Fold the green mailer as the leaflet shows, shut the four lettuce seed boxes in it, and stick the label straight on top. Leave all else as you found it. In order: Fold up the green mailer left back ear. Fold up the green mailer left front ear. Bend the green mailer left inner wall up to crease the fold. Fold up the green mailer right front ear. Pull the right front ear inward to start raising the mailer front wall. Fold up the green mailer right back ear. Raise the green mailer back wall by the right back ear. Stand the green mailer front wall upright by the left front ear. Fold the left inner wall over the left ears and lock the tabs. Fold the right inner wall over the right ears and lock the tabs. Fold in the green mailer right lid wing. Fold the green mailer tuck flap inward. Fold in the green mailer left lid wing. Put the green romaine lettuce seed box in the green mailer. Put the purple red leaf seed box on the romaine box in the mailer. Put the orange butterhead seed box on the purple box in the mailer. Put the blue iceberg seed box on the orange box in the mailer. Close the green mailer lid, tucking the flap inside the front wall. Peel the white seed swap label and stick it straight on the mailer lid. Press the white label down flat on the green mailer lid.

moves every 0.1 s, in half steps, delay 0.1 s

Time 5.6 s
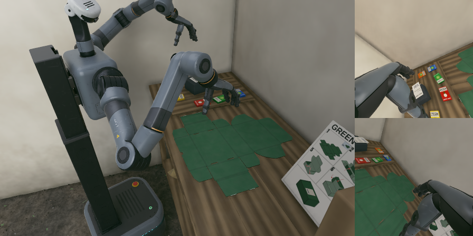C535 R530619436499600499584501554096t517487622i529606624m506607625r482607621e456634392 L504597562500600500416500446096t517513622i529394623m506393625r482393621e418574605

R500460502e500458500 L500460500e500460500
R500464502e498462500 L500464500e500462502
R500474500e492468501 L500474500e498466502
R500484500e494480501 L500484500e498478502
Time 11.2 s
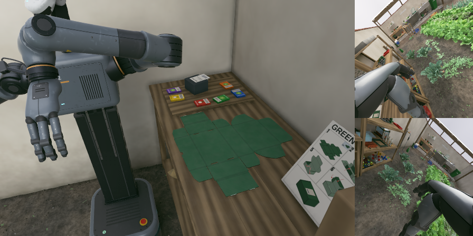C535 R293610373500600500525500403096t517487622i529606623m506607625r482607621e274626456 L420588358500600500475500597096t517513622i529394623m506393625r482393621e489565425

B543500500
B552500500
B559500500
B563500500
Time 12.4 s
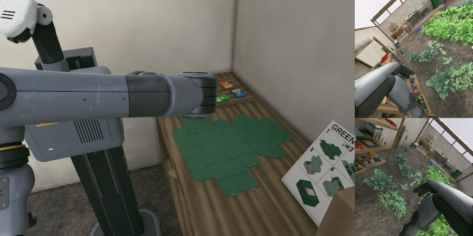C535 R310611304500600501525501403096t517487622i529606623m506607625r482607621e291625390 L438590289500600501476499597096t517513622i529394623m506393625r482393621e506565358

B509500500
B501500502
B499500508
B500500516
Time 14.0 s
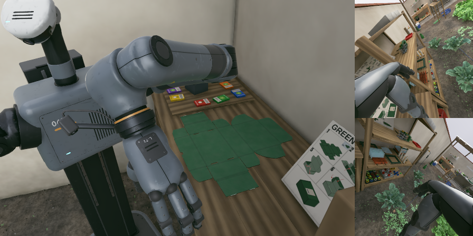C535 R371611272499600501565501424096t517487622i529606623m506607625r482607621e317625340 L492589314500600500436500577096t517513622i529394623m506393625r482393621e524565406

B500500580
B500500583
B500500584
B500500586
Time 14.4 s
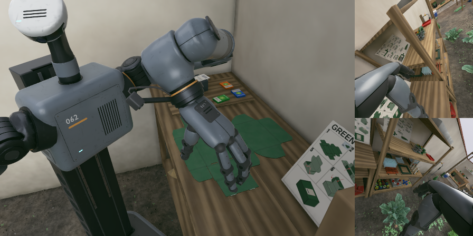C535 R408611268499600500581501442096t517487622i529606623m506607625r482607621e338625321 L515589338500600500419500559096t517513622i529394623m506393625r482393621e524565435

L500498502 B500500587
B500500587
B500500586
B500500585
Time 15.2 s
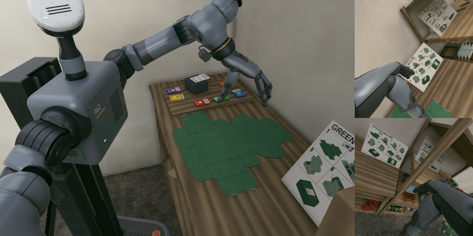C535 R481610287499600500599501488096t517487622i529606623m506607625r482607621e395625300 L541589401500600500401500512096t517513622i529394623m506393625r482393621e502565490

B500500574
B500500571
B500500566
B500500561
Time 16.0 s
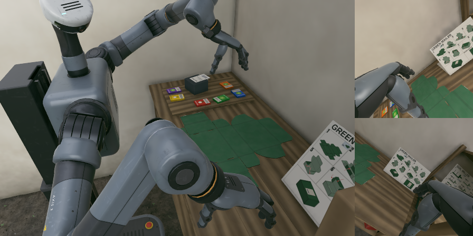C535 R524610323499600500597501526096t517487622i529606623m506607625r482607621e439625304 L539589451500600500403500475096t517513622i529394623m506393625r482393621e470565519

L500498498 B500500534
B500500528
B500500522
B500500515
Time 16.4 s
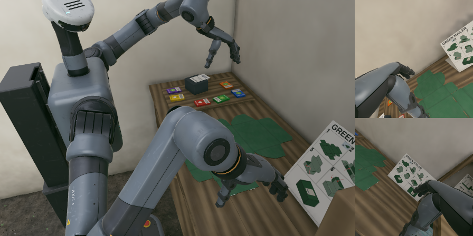C535 R532610334499600499594501534096t517487622i529606623m506607625r482607621e449625307 L536589462500600500406500467096t517513622i529394623m506393625r482393621e461565524

R500500498 L500500498 B500500508
hold
hold
R498500498
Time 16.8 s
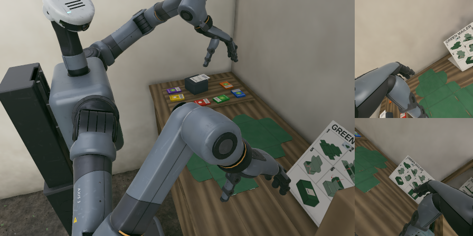C535 R533610336499600500594501535096t517487622i529606623m506607625r482607621e451625308 L535589464500600500406500465096t517513622i529394623m506393625r482393621e459565525

L500500500
hold
hold
hold
Lm500513500r500505501
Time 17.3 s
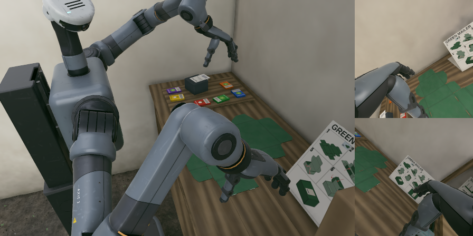C535 R533610335499600500594501535096t517487622i529606623m506607625r482607621e451626308 L535589464500600500406500465096t517513622i529394623m506393625r482393621e459565525

Lm500539491r502527499
Li500501500m500556469r505559478
Lm500545455r504558453
Lm500522462r502533450
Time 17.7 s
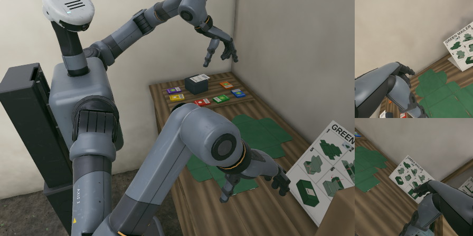C535 R533610335499600500594501535096t517487622i529606623m506607625r482607621e451626308 L535589464500600500406500465073t517513622i529395624m506451595r487452598e459565525

hold
Lr500500490
Lr500500497
hold
Rm500487500r500495501
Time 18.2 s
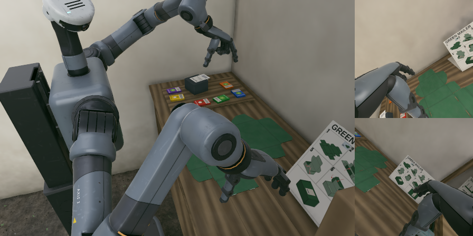C535 R533610335499600500594501535096t517487622i529606623m506607625r482607621e451626308 L535589464500600500406500465071t517513622i529395624m506457575r487460567e459565525

Rm500461491r502473499
Ri500499500m500444469r505441478
Rm500455455r504443453
Rm500478462r502467449
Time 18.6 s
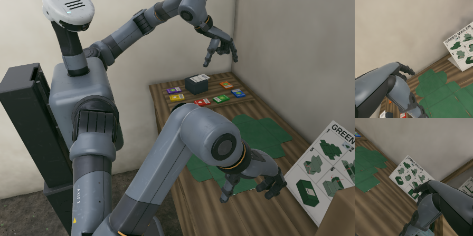C535 R533610335499600500594501535073t517487622i529605624m506549595r487548598e451626308 L535589464500600500406500465071t517513622i529395624m506457575r487460567e459565525

hold
Rr500500490
Rr500500497
R499500512502498502500e498492496 L501498490496502498500t500496501i499509501
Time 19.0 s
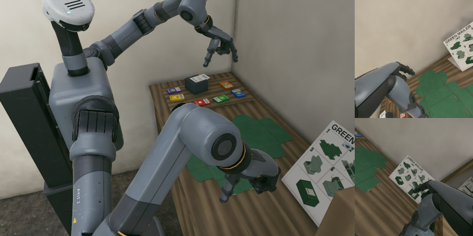C535 R533610335499600500594501535071t517487622i529605624m506544575r487540568e451626308 L535589464500600500406500465071t517513622i529395624m506457575r487460567e459565525

R500500546506494503500e495476488 L503492464482508498500t500490502i499515502
R501502578509488505500e507472489 L502484440470514497500t500490501i499515497
R501508596511484507500e520480494 L500480430466516497500t500489500i499513491
R502514608513480509500 L499474428461518496500t500489495
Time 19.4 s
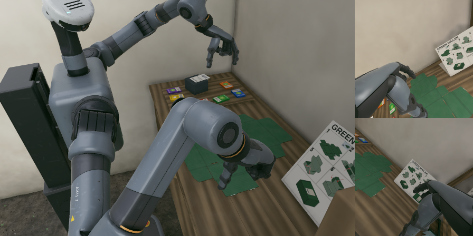C535 R533611347496600504591502541071t517487622i529605624m506544575r487540567e451622306 L535587454501599485404497472052t517503624i527412623m506457575r487460567e461567524

R503520618513474509500 L499466426457518496500t500487488i500504493
R502528626513470507500 L497458426455516496500t500494493i500503495
R502536634513466507500 L491450426453516496500t500497493i500502496
R501544641513462507500 L490440431449514497500t500499500i500501499r500500499
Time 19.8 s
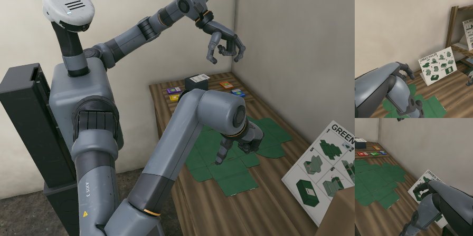C535 R533618377486598511579504561071t517487622i529605624m506544575r487540566e462616306 L534577434499587451401493488035t517490614i527420612m506457575r487460567e465573522

R501554643512458503500 L488430437447514497500t500494499i500505499m500500498r500499498
R501564644510452501500e577486527 L487422443445514497500t500499499i500501500m500500499r500499500
R501572644508450497500e588506544 L487416451444512499500t500497499i500503499m500500499r500500499
R501578644508448495500e594530564 L488410461442512501500t500494499i500505499m500500497r500500497
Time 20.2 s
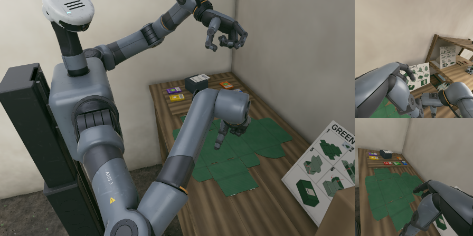C535 R532631407480597511554502584071t517487622i529605624m506544575r487540566e479612312 L531559421494561421400492501031t517486613i527423612m506456574r487459566e468580520

R499588645507446491500e592554584 L487400473440510502500t500501498i500497500m500500501r500500501
R499594643505444487500e584568601 L489392485436510502500r500500502
R497598639505444484500 L490386501434508504500t500504498
R494600633502444482500 L492382517432508506500
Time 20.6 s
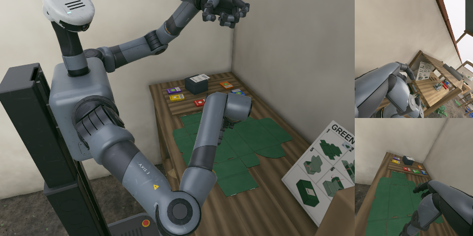C535 R532651436483598506517497599071t517487622i529605624m506544575r487540566e497624333 L529535416487520403401493512032t517487611i527420612m506457575r487460567e471587516

R493600625502446480500 L495382537428506507500
R495598615502450480500 L503384554428506509500
R495592603500456480500 L509388574427504511500
R496576583500464480500 L514396589427504513500
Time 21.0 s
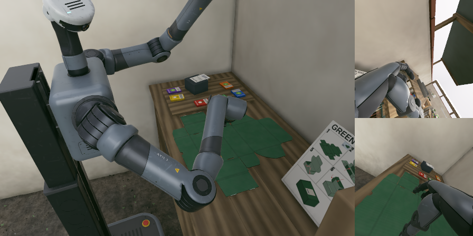C535 R532672460494600502479497598071t517487622i529605624m506544575r487540566e505632356 L529508428483467407402495519033t517487610i527420612m506457575r487459567e474594512

R496542547501478488500 L522406608425502515500
R497514516 L528420624423502517500
L535436639423502519500
R500500498 L544454651424500521500
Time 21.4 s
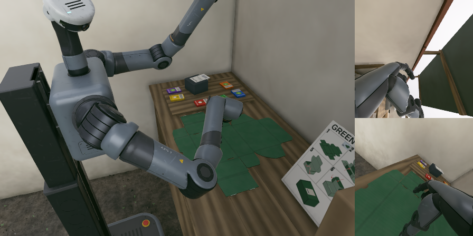C535 R531678466499600501470498595071t517487622i529605624m506544575r487540566e506634363 L536488456489422439403495524033t517487610i527420612m506457575r487459567e475600509

L551476662424500523500
L554498672422500523500
L558524675422500525500
L560546673424500527500
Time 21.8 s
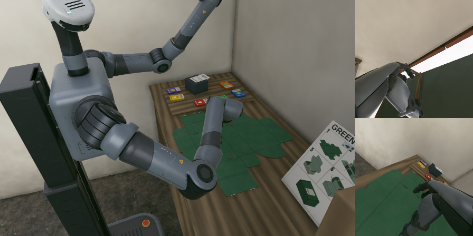C535 R531678466499600502470498595071t517487622i529605624m506544575r487540566e505634363 L548487494506401491404492528033t517487610i527420612m506457575r487459567e472604512

L560570671424500529500
L560592667424500529500
L559618657425500531500
L559638641427502533500
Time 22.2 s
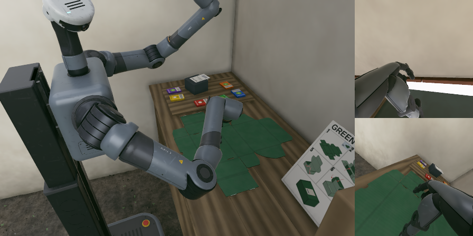C535 R531678466499600502470498595071t517487622i529605624m506544575r487540566e505634363 L561506532526414544406489534033t517487610i527420612m506457575r487459567e463604525

L556656625429502535500
L548668610429502535500
L539680591429502537500
L529688574429504537500
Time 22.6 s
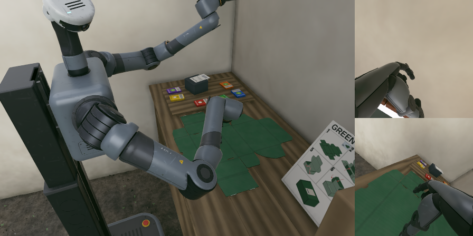C535 R531678466499600502470498595071t517487622i529605624m506544575r487540566e505634363 L572544557544456579410486542033t517487610i527420612m506457575r487459567e458609529

L521690554433504534500
L513692537433506534500
L505690516435508534500e486538497
L498684500437508534500
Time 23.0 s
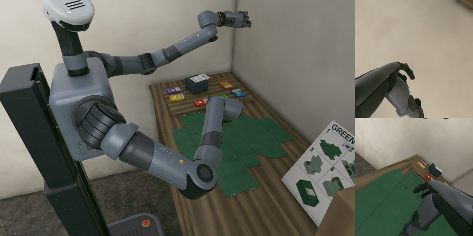C535 R531678466499600502470498595071t517487622i529605624m506544575r487540566e505634363 L576587566552510585416487553033t517487610i527420612m506457575r487459567e453617530

L491678485439508534500
L481670474441508534500
L474658462443510531500
L470646453444510529500
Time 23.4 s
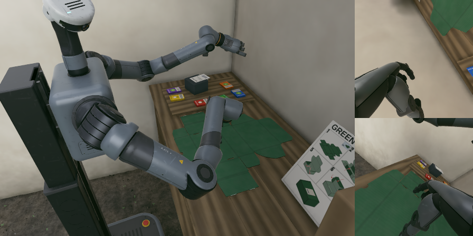C535 R531678466499600502470498595071t517487622i529605624m506544575r487540566e505634363 L573622561549552570421492561033t517487610i527420612m506457575r487459567e451623529

L467634445446512529500
L462622439448512529500
L458610436450512527500
L456598434452512525500
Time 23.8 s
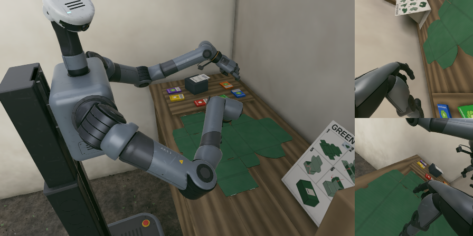C535 R531678466499600502470498595071t517487622i529605624m506544575r487540566e505634363 L563654546538586535429503570033t517487610i527420612m506457575r487459567e446632527

L456586434454514522500
L454576436458514520500
L454566436460514520500
L454556438461512518500
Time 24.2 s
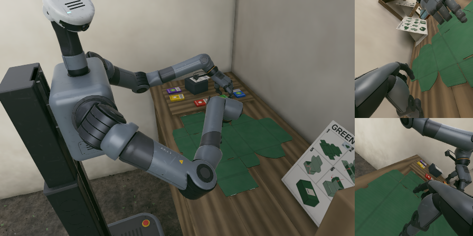C535 R531678466499600502470498595071t517487622i529605624m506544575r487540566e505634363 L553672530526597502435516574033t517487610i527420612m506457575r487459567e443638524

L457546444465512515500
L462536453471512513500
L478518474483506508500
hold
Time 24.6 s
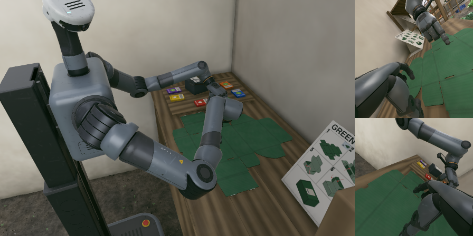C535 R531678466499600502470498595071t517487622i529605624m506544575r487540566e505634363 L545679520517597480438526574033t517487610i527420612m506457575r487459567e441642522

hold
hold
Re487520507 L500500500
Re470544519
R500500500e461556530
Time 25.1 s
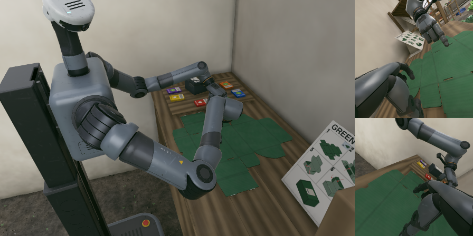C535 R531678466499600502470498595071t517487622i529605624m506544575r487540566e502638365 L545679520517597480438526574033t517487610i527420612m506457575r487459567e441642522

R502500498e455556536 L500500500
R502502498e454552540
Re452546545
R500502498e460536540
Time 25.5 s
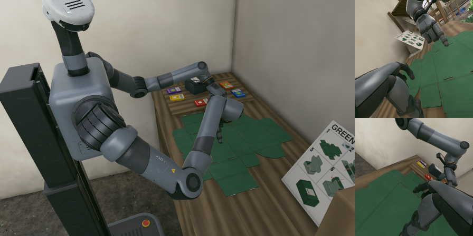C535 R532678466499600502469498595071t517487622i529605624m506544575r487540566e493649373 L545679520517597480438526574033t517487610i527420612m506457575r487459567e441642522

Re476518522
hold
hold
hold
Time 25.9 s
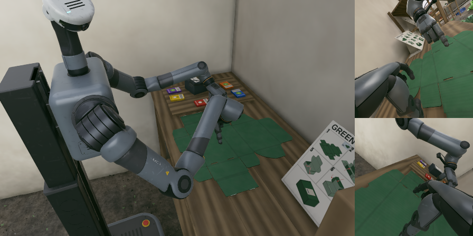C535 R531678466499600502469498595071t517487622i529605624m506544575r487540566e490652376 L545679520517597480438526574033t517487610i527420612m506457575r487459567e441641522

hold
R496542498500502500500
R494582499
R494580497
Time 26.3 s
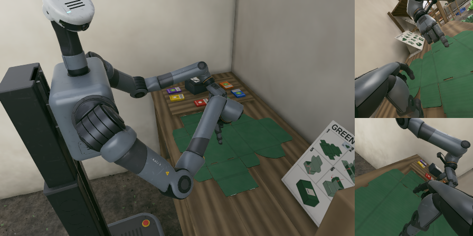C535 R531684466499600501470498595071t517487622i529605624m506544575r487540566e487653375 L545679520517597480438526574033t517487610i527420612m506457575r487459567e441642522

R496554498
R498538498
R498526500
R498514500
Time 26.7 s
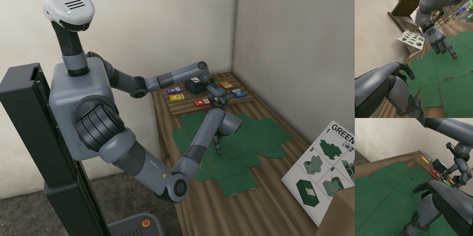C535 R530696465499600502470498595071t517487622i529605624m506544575r487540566e485655375 L545679520517597480438526574033t517487610i527420612m506457575r487459567e441641522

hold
hold
hold
R500504500
R500508500
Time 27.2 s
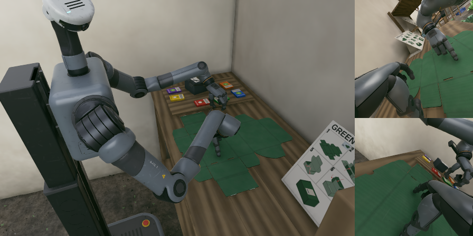C535 R530697465499600501470498595071t517487622i529605624m506544575r487540566e485655375 L545679520517597480438526574033t517487610i527420612m506457575r487459567e441641522

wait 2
Rt501502501
hold
L502502498
R500508498 L503506492
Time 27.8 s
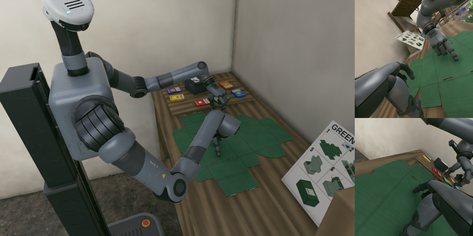C535 R530697465500600501470499595072t517486621i529605623m506544575r487540566e485655375 L545679520517597480438526574033t517487610i527420612m506457575r487459567e441642522

R502510498t501503501 L506510483
R505510489 L508514479
R510510479 L510514479500502500500
R515510468 L510514481
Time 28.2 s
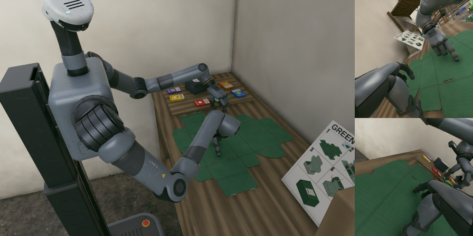C535 R531697465500600501470499595069t517488622i529605623m506544575r487540566e485655374 L546681516517597480438526574033t517487610i527420612m506457575r487459567e442642520

R519512462 L510514479
R520514458 L510514479
R520512460t499497499 L510514479
R519514464t499496498 L510514479
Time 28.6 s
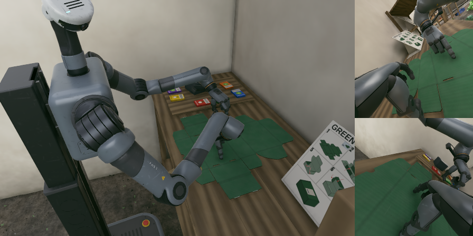C535 R534696458500600501470499595067t518491623i529605623m506544575r487540566e486654370 L548684512517597480439526575033t517487610i527420612m506457575r487459567e443643518

R515514470t499495498 L510514477
Rt499495498 L510514479
R503512492 L510512481
L507508487
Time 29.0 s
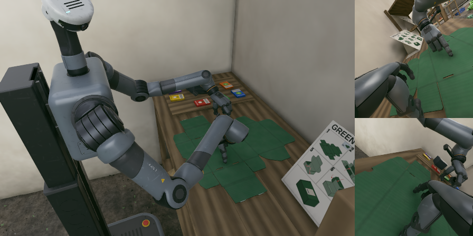C535 R536697454500600501470500595070t517488622i529605623m506544575r487540566e486654369 L550687508517597480439526575033t517487610i527420612m506457575r487459567e444644516

hold
Rt500499500
Rt499500500
Rt500501500i500501500
hold
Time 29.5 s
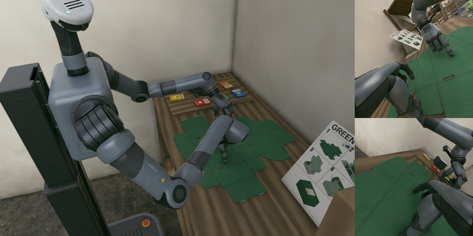C535 R536697454500600501470499595070t517488622i529605624m506544575r487540566e486654369 L550688506517597480439526575033t517487610i527420612m506457575r487459567e444644515

Rt500501500
Rt500502501
Rt500503501i500499500 L496510502502498504500
Rt500504501 L485532509509496507500
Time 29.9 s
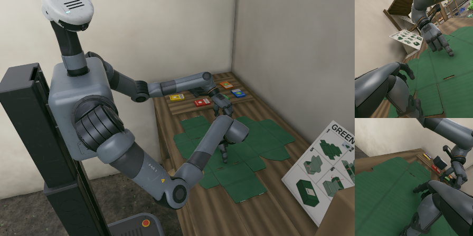C535 R536697454500600500470500595069t517488622i529606624m506544575r487540566e486654369 L550688507516597481438525574033t517487610i527420612m506457575r487459567e444644515

Ri500499500 L479548512511492509500
Ri500498500 L481542512509492509500
Ri499497501 L487528509509496507500
Rt500502500i499496501 L491522507507498505500
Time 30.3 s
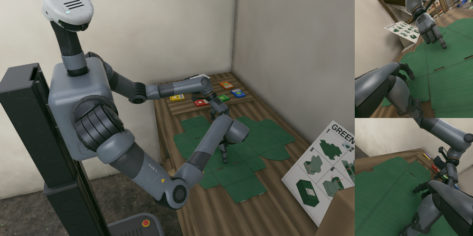C535 R536697454500600500470500595067t517490622i529604624m506544575r487540566e486654369 L545696509511599488434516573033t517487610i527420612m506457575r487459567e441647516

Ri499495501 L494518503504498504500
Ri499495501
Rt500503501i499495502
Ri499494502 Lt500501501
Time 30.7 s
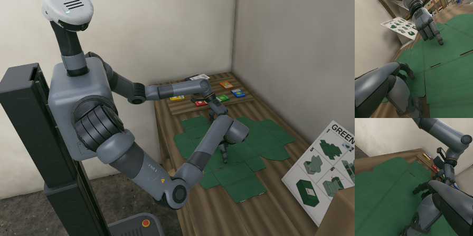C535 R536697454500600501470500595066t517489622i529601625m506544575r487540566e486654369 L544698510509599491433513573032t517486610i527420612m506457575r487459567e440647516

Ri499494502
Ri499494501 Lt500502501
Rt501503500
hold
Lt500503501
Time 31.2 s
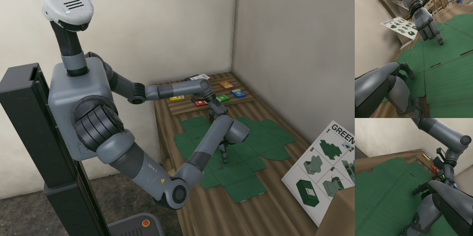C535 R536696454500600501470499595066t517489622i528598625m506544575r487540566e486654369 L544698510509599491433513573032t517486610i527420612m506457575r487459567e440647516

R500514498 L502506498
R500516498i499495501 L505508489t501503501
Ri499494501 L506508483
L508508481498500500500
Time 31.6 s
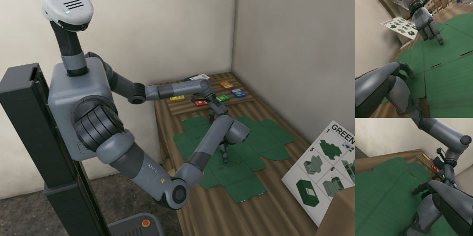C535 R536696454500600501470499595066t517489621i528598625m506544575r487540566e486654369 L545698509509599491433513573034t517488610i527420612m506457575r487459567e440647515

L506508483
Ri499494501 L505506487t501499501
Ri499494501 L505506489
Ri499493502 Lt502497501
